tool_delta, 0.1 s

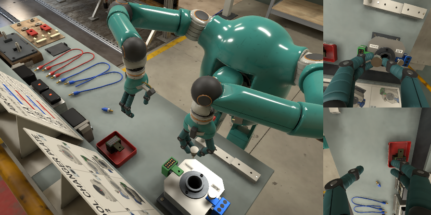R -62 620 605, 1 100 0, -68 0 -73, 62, tips 0 -40 145, 12 39 146, -12 39 146. L 123 605 417, 2 100 -1, 83 -2 -56, 16, tips 0 18 145, 12 -15 147, -12 -15 146. Base. Camera 803, 3 72 70, 100 -4 0

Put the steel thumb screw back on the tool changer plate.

R496499500500500500501t500499500i500500500m500500500 L476480507500499491485t500477489i500520491m500515494 B500500500
